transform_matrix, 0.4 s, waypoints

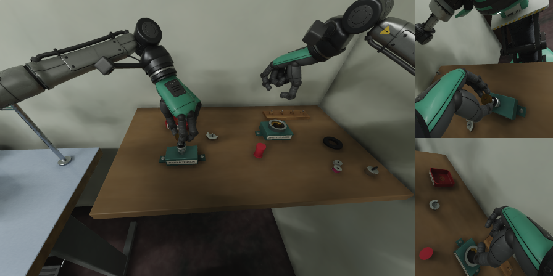R 565 -273 1016, 0 1 -100, 92 40 0, 21, tips 17 22 107, 17 72 107, 7 44 74, -10 40 66, -21 39 60. L 489 3 956, 0 0 -100, 79 61 0, 18, tips 16 -28 124, 24 -60 125, 5 -62 124, -10 -43 56, -22 -42 51. Base. Camera 178 -13 1231, 72 -13 -68, -15 -99 3
right matrix: -0.398 0.918 -0.002 0.565 0.918 0.398 0.007 -0.273 0.007 0.001 -1.000 1.016; gripper: 0.021; thumb: 0.017 0.022 0.107; index: 0.017 0.072 0.107; middle: 0.007 0.044 0.074; ring: -0.010 0.040 0.066; little: -0.021 0.039 0.060
left matrix: -0.609 0.793 0.001 0.489 0.793 0.609 -0.002 0.003 -0.002 0.000 -1.000 0.956; gripper: 0.018; thumb: 0.016 -0.028 0.124; index: 0.024 -0.060 0.125; middle: 0.005 -0.062 0.124; ring: -0.010 -0.043 0.056; little: -0.022 -0.042 0.051
base: 0.000 0.000 0.000

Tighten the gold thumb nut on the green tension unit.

right matrix: -0.398 0.918 -0.002 0.565 0.918 0.398 0.007 -0.273 0.007 0.002 -1.000 1.016
left matrix: -0.923 0.384 0.010 0.488 0.384 0.923 0.012 0.003 -0.005 0.015 -1.000 0.954; gripper: 0.030; thumb: 0.016 -0.022 0.124; index: 0.024 -0.069 0.125; middle: 0.005 -0.069 0.125; ring: -0.010 -0.042 0.057; little: -0.022 -0.041 0.052
